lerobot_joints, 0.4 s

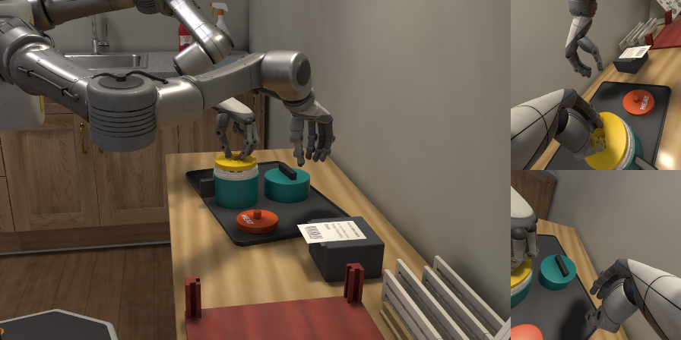R joints 33 79 -29 107 80 -58 6, 637 -448 157, 0 0 -100, 89 45 0, 30, tips 15 28 134, 25 73 135, 6 74 135, -11 74 131. L joints 110 4 -99 72 -102 46 -112, 534 -293 129, -1 0 -100, -81 58 0, 16, tips 16 -33 134, 26 -65 135, 7 -65 135, -11 -47 60. Torso joints 692. Camera 62 -1406 541, 40 85 -35, 91 -42 1
{"right_j1.pos": 32.7, "right_j2.pos": 78.5, "right_j3.pos": -28.6, "right_j4.pos": 106.6, "right_j5.pos": 80.2, "right_j6.pos": -57.6, "right_j7.pos": 5.6, "right_grip.pos": 29, "right_thumb_x.pos": 14.8, "right_thumb_y.pos": 27.8, "right_thumb_z.pos": 134.2, "right_index_x.pos": 24.8, "right_index_y.pos": 73.1, "right_index_z.pos": 135.0, "right_middle_x.pos": 6.4, "right_middle_y.pos": 74.0, "right_middle_z.pos": 135.2, "right_ring_x.pos": -11.1, "right_ring_y.pos": 74.1, "right_ring_z.pos": 131.4, "left_j1.pos": 110.4, "left_j2.pos": 3.7, "left_j3.pos": -98.9, "left_j4.pos": 71.8, "left_j5.pos": -101.5, "left_j6.pos": 45.6, "left_j7.pos": -112.3, "left_grip.pos": 15, "left_thumb_x.pos": 15.6, "left_thumb_y.pos": -32.6, "left_thumb_z.pos": 134.4, "left_index_x.pos": 25.6, "left_index_y.pos": -64.6, "left_index_z.pos": 135.2, "left_middle_x.pos": 6.5, "left_middle_y.pos": -64.6, "left_middle_z.pos": 134.9, "left_ring_x.pos": -10.7, "left_ring_y.pos": -46.8, "left_ring_z.pos": 60.2, "t1.pos": 692.0}

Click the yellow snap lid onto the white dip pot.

{"right_j1.pos": 32.7, "right_j2.pos": 78.6, "right_j3.pos": -28.6, "right_j4.pos": 106.6, "right_j5.pos": 80.2, "right_j6.pos": -57.7, "right_j7.pos": 5.7, "right_grip.pos": 29, "right_thumb_x.pos": 14.7, "right_thumb_y.pos": 27.8, "right_thumb_z.pos": 134.0, "right_index_x.pos": 24.8, "right_index_y.pos": 72.6, "right_index_z.pos": 135.1, "right_middle_x.pos": 6.1, "right_middle_y.pos": 73.3, "right_middle_z.pos": 134.8, "right_ring_x.pos": -11.1, "right_ring_y.pos": 74.0, "right_ring_z.pos": 131.4, "left_j1.pos": 110.3, "left_j2.pos": 3.6, "left_j3.pos": -99.1, "left_j4.pos": 71.8, "left_j5.pos": -101.9, "left_j6.pos": 45.4, "left_j7.pos": -112.1, "left_grip.pos": 33, "left_thumb_x.pos": 14.5, "left_thumb_y.pos": -23.9, "left_thumb_z.pos": 133.7, "left_index_x.pos": 24.8, "left_index_y.pos": -76.4, "left_index_z.pos": 134.9, "left_middle_x.pos": 6.5, "left_middle_y.pos": -74.0, "left_middle_z.pos": 134.8, "left_ring_x.pos": -10.8, "left_ring_y.pos": -45.8, "left_ring_z.pos": 65.2, "t1.pos": 692.0}
